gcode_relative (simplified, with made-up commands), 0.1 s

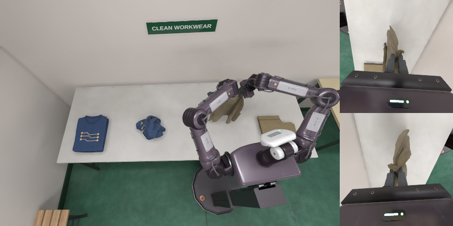R 517 -102 497, 18 9 -98, -98 0 -18, 8. L 517 36 498, 17 -12 -98, 98 1 17, 8. Base. Camera -44 435 1554, 44 -4 -90, -17 -98 -4

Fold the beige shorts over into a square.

T1 G91 G1 X0.0 Y0.0 Z0.0 A0.0 B0.0 C0.0 S6.7
T2 G91 G1 X0.0 Y0.0 Z0.0 A0.0 B0.0 C0.0 S4.1
M100 (base) -25.1 5.4 -1.9
